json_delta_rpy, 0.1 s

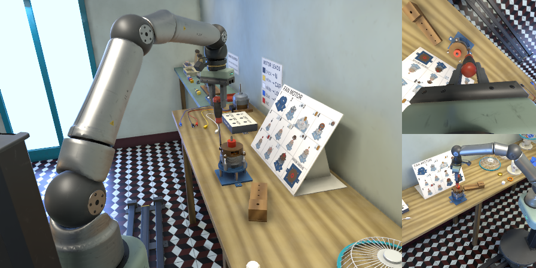R 628 -173 276, 0 0 -100, 37 93 0, 31. Base. Camera -439 -409 610, 89 25 -38, 25 -97 -7

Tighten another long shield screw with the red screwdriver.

{"arm": {"position": {"x": -0.4, "y": 0.0, "z": 0.0}, "rotation": {"roll": 0.0, "pitch": 0.1, "yaw": -12.1}, "grip": 0.20}}
